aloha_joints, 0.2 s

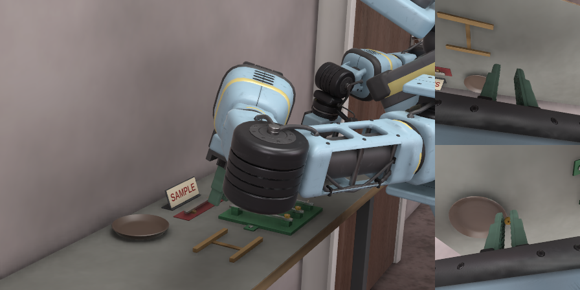R joints 120 56 -93 125 -104 81 -105, 468 -234 63, 23 2 -97, 9 99 4, 11. L joints 125 71 -82 137 -97 92 -115, 418 298 141, 29 4 -96, 0 100 4, 24. Torso joints 354. Base. Camera -168 1343 570, 48 -84 -27, -87 -50 3
[2.176, 1.239, -1.434, 2.386, -1.692, 1.608, -2.013, 0.22, 2.101, 0.986, -1.628, 2.183, -1.816, 1.419, -1.825, 0.10, 0.354, 0.000, 0.000, 0.000]

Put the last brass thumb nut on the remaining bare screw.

[2.180, 1.239, -1.431, 2.386, -1.688, 1.610, -2.014, 0.22, 2.127, 0.903, -1.652, 2.259, -1.853, 1.422, -1.998, 0.00, 0.352, 0.000, 0.000, 0.000]
